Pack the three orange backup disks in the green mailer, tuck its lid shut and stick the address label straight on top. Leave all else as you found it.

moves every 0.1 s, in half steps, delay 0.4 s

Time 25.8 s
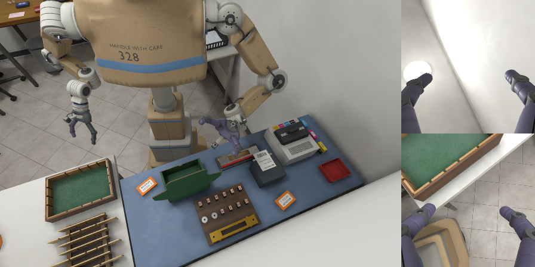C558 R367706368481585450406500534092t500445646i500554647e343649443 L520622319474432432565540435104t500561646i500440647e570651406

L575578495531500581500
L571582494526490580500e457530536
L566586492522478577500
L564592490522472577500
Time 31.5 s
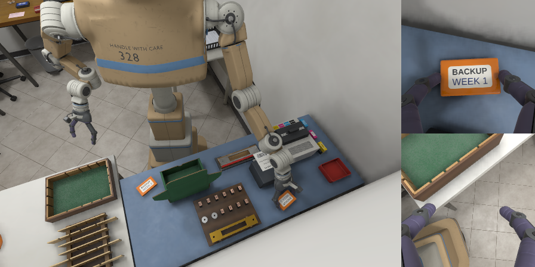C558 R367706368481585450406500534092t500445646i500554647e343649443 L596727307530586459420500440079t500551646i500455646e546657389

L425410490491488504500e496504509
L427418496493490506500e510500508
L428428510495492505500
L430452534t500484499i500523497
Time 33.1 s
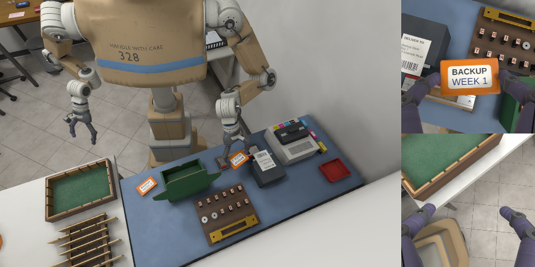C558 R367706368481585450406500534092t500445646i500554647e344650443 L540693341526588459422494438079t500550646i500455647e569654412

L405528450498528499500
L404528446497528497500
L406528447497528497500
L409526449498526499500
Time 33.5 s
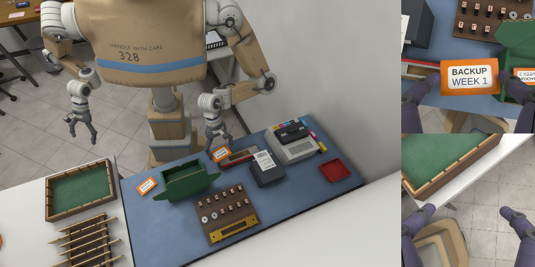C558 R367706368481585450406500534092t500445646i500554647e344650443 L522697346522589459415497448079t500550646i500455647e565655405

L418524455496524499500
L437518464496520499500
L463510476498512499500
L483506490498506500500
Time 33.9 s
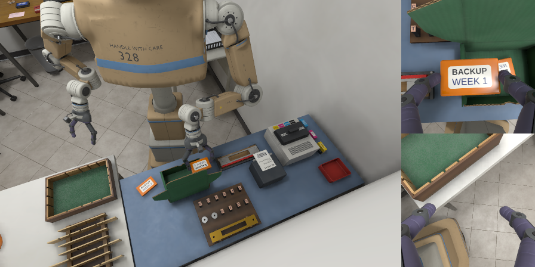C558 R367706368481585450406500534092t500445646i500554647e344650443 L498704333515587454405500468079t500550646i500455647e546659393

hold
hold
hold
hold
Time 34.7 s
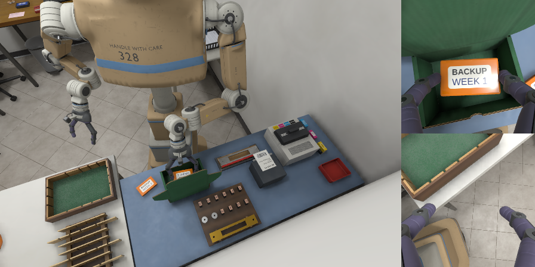C558 R367706368481585450406500534092t500445646i500554647e344650443 L486708326510586450402500480079t500550646i500455647e538659389

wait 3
L502512501
L502532500
L504550499e485508512
L506562499
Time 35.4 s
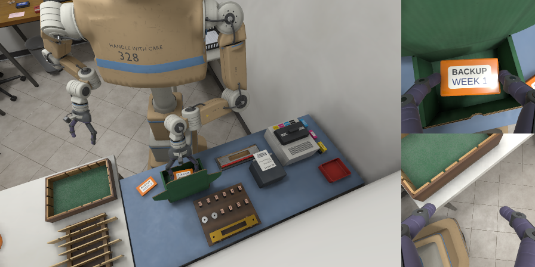C558 R367706368481585450406500534092t500445646i500554647e344650443 L486708326510586450402500480079t500550646i500455647e539659389

L506560499
L504548499
L502532501
L500516502t500489500i500517499
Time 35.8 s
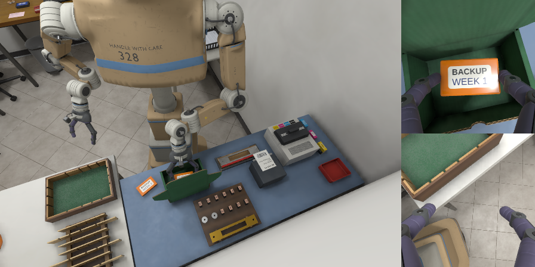C558 R367706368481585450406500534092t500445646i500554647e343649443 L486719325510586450402500480079t500550646i500455647e536661392

L500506502t500496500i500506500
Lt500501500i500499500
Lt500503500i500497500
Lt500505500i500495500
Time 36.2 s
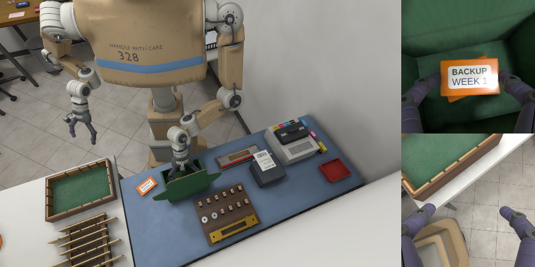C558 R367706368481585450406500534092t500445646i500554647e343649443 L486727325510586450402500480079t500550646i500455647e534662393

Lt500505500i500493500
Lt500502500
Lt500499500i500497500
hold
hold
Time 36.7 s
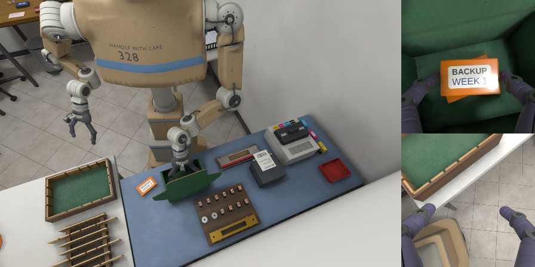C558 R367706368481585450406500534092t500445646i500554647e343649443 L486727325510586450402500480087t500555646i500451647e533662393

Lt500499500
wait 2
L503486503
L503470503
L501452504
L499436504
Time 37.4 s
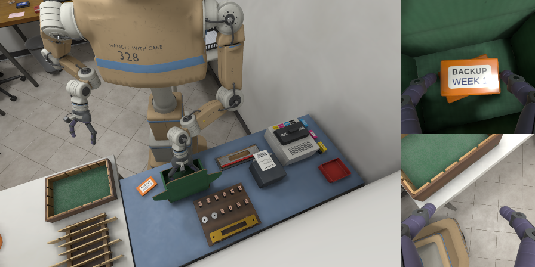C558 R367706368481585450406500534092t500445646i500554647e343649443 L486727325510586450402500480091t500554646i500447647e533662393

L501428504
L501432504
L501446504
L501464504
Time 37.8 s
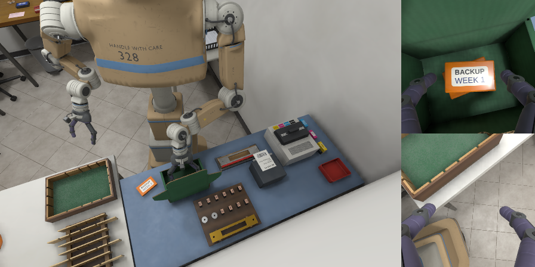C558 R367706368481585450406500534092t500445646i500554647e343649443 L486718325510586450402500480091t500554646i500446647e536661392

hold
L502492501
hold
hold
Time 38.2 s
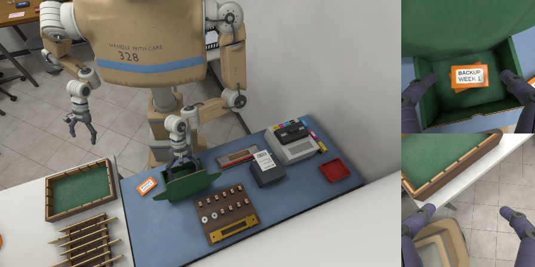C558 R367706368481585450406500534092t500445646i500554647e343649443 L486706326510586450402500480091t500554646i500447647e538659389

L500498502
R502488501e514490523 L500488502e493490498
R502474501e534478545 L500474502e491476496
R503464503e544470551 L501466504e488466495
R503468503e544474544 L503472503e488470495
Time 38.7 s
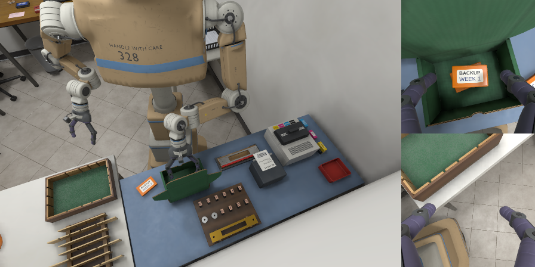C558 R367706368481585450406500534092t500445646i500554647e343649443 L486706326510586450402500480091t500554646i500447647e538659388

Re541486539 L502484501e488484495
hold
hold
hold
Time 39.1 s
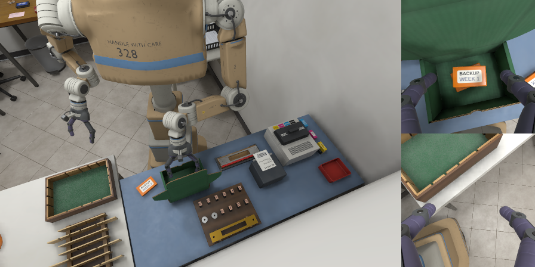C558 R367700368481585450406500535092t500445646i500554647e352644452 L486700326510586450402500480091t500554646i500447647e536653388

hold
hold
B500500507
B500500522
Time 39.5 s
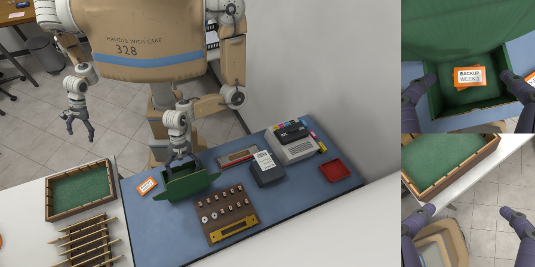C558 R367700368481585450406500534092t500445646i500554647e355644455 L486699326510586450402500480091t500554646i500447647e535652387

B501500539
B502500552
B502500561
B502501566
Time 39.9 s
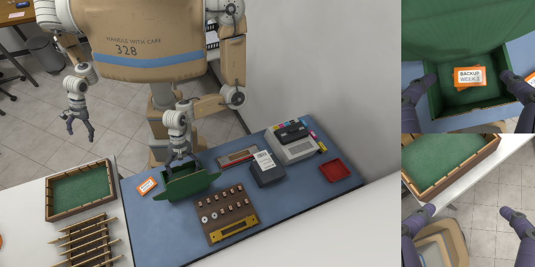C558 R368700367482585450406500533092t500445646i500554647e354644452 L488699326511586450402500478091t500554646i500447647e536652389

R501496504 B502501569
B501500566
B501500557
B501500544
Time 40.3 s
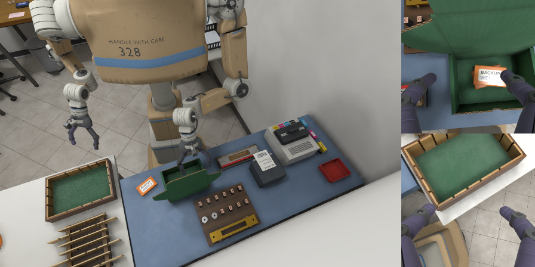C558 R378700353491585448402500517092t500445646i500554647e351644433 L503699332519586453407500463091t500554646i500447647e542652403

B501500529
B500500512
hold
hold
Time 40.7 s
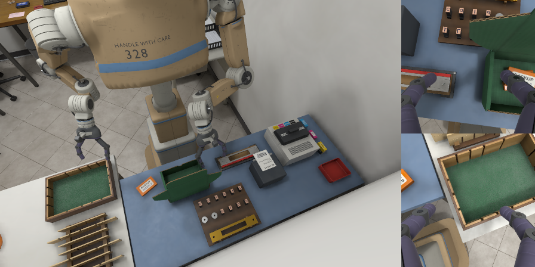C558 R393699340500585447400500499092t500445646i500554647e352644415 L520699342527586457415500447091t500554646i500446647e544652418

hold
hold
hold
R508500500500496500500t500494500i500506500 L501496504497508497500t500494500i500506500
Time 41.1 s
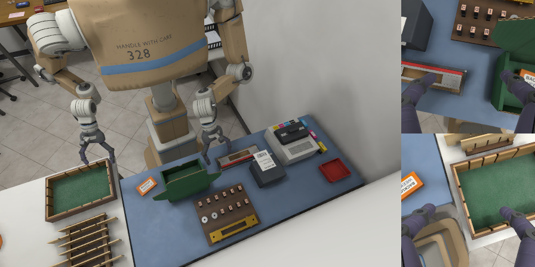C558 R396699337502585447400500496092t500445646i500554647e352644413 L523699344529586458417500444091t500554646i500447647e544652420

R517504496500492498500 L501492506494520493500t500488500i500512500
R531512490499486496500 L503490505488536486500i500512500
R542516487499480494500 L504488507485548481500t500492500i500512500
R547518484499478494500 L506486507482556480500t500496500i500512500
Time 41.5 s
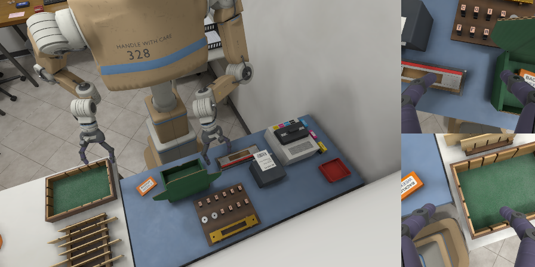C558 R397700337503585447400500494093t500444646i500554647e351644412 L522699344529585456416500446089t500553646i500447647e545652420

R550520485499476494500 L506484507482560478500t500497500i500512500
R552520485500476494500 L508482506482562478500t500494500i500512500e547490573
R554520486500476494500 L507476504482562480500t500489500i500512500e555478562
R552520485500476494500 L509464502485562481500t500488500i500505500e565464545
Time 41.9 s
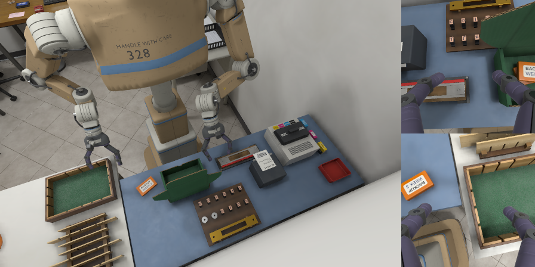C558 R405704333512584447402502482103t500440646i500559647e345642400 L523697344521577440403508475064t500542646i500461647e553652428

R552520487503476495500 L512452497487564483500t500488500i500505500e572446523
R552520487504476501500 L515440492490564484500t500499500i500504499e576430499
R553520489503476503500 L516430490494564485500t500496499i500511498
R553520491501476506500 L519420487496566484500t500498500i500502500
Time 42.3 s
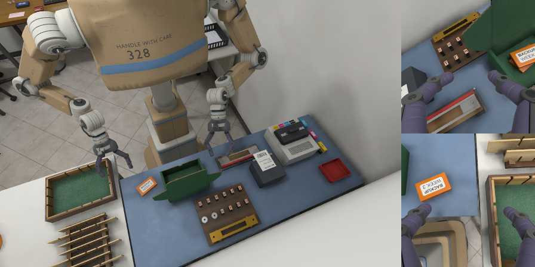C558 R416709329524583449406506465103t500439646i500559647e344642388 L524691344501566425405524519041t500532646i500474647e565647441

R553520491501472506500 L521410484496566484500t500492498i500507498
R549520492500472506500 L520406482498562484500t500497501i500497501
R546518494499474504500 L518406481498556486500t500498499i500503499
R536514495499478502500 L513420484497544488500t500500501i500496501
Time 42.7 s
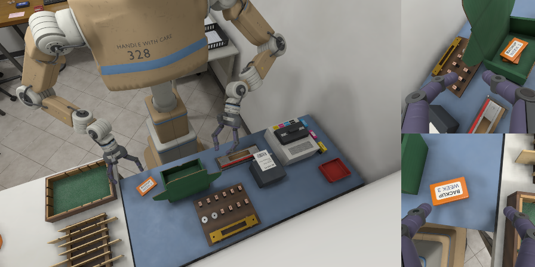C558 R428714326530585456414504449103t500439646i500559647e351647380 L527677341473563427428537559028t500526646i500481646e580632438

R522508497499486502500 L508444490498530492500i500497501
R511502501 L503470495499516496500t500500501
R503500503500498500500 L500488498
R499498502
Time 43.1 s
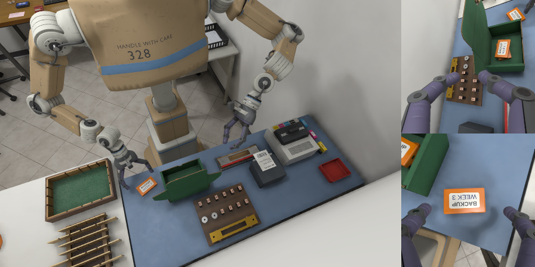C558 R438718324534586461425501434103t500439646i500559647e358651374 L530659338453565441461545580024t500522645i500481646e586617429

L498496500
hold
hold
hold
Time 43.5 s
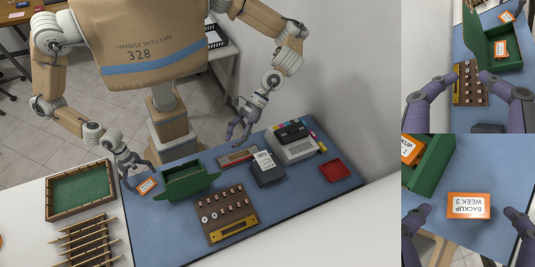C558 R439719324535586462427500432103t500439646i500559647e359652374 L530656338450566444468546583027t500522646i500478647e586615427

L496498501
hold
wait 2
R500508500t500504500i500497500
R501520498t500508501i500491501
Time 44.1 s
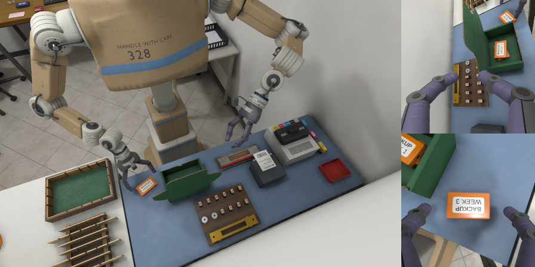C558 R439719324535586462427500432103t500439646i500559647e359651374 L530656337450566444468546583027t500522646i500478647e586615426

R505532495500498500500t500503500i500498500
R506538492t500499500i500501500e520508491
R507536494i500504499e518506491
R503530495
R502522500 L499496502
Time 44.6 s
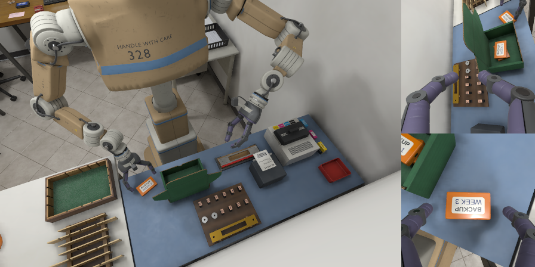C558 R439721323535586462427500432097t500443646i500557647e360652374 L530656337450566444468546583027t500522646i500478647e586615426

R500512502
hold
R498500500
hold
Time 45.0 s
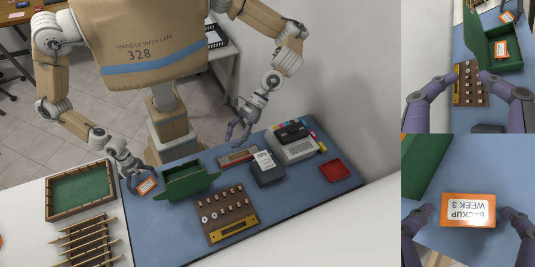C558 R441730322535586463427500431099t500442646i500558647e364654372 L530656337450566444467546583027t500522646i500478647e586615426

Rt500513500i500488500
hold
Ri500488500
Rt500503500i500494501
Rt500507500i500487500
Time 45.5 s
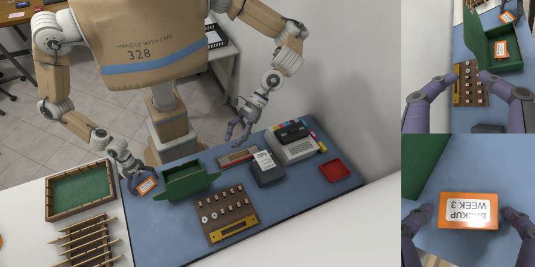C558 R441731322535586463427500431100t500442646i500558646e365654373 L530656337450566444467546583027t500522646i500478647e586615426

Rt500512500i500481500
R499500502
Rt500515499i500478498
Rt500515499
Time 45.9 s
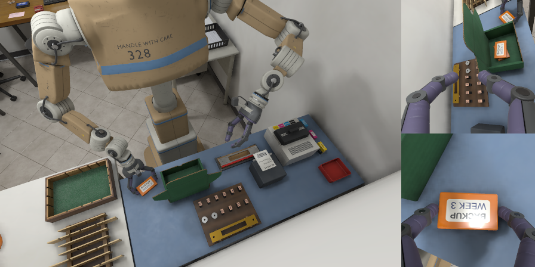C558 R441731321535586463427500431082t500450646i500549646e365654373 L530656337450566444467546583027t500522646i500478647e586615426

Ri500478498
hold
R499494502
R497484505
R495462503
R493438504504500499500
R499418504
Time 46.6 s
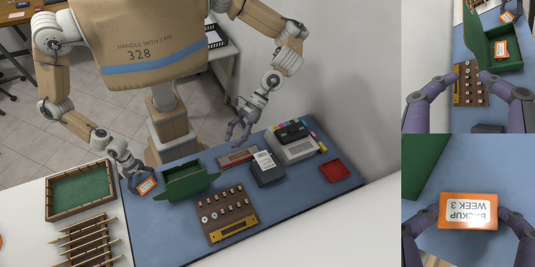C558 R441731321535586462427500431080t500452646i500548647e365654373 L530656337450566444468546583027t500522646i500478647e586615426

R511410503503500497500e497492480
R530414505e520504474
R551426508498498500500e557524490
R572444508496498501500e583536504
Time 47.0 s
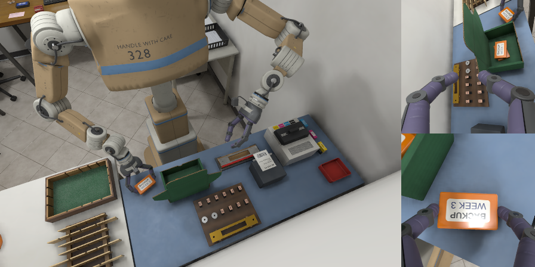C558 R440722322536586464427501431080t500452646i500548647e361652372 L530656337450566444468546583027t500522646i500478647e586615426

R587472511496498501500e584528491
R598494512e576512466
R601510509500496500500e573500453
R599516508500496500500
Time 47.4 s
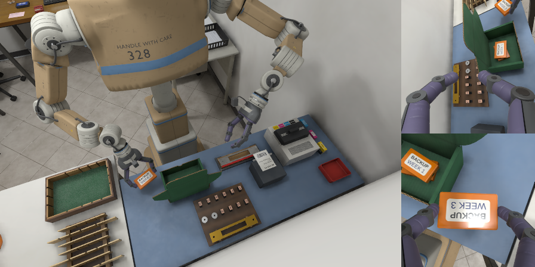C558 R448705323537586464428502431080t500452646i500548647e370656370 L530656337450566444468546583027t500522646i500478647e586615426

R595518509500496500500
R579514509500496498500
R556508509500496498500
R530504505
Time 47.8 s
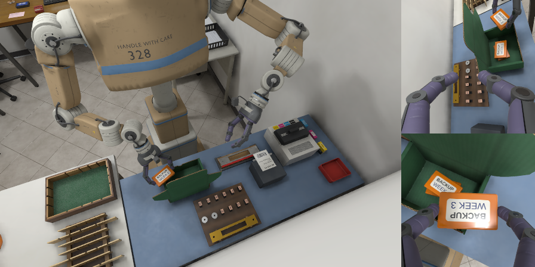C558 R470705324536586464429500429080t500452646i500548647e386657362 L530656337450566444467546583027t500522646i500478647e586615426

R511500503
hold
hold
hold
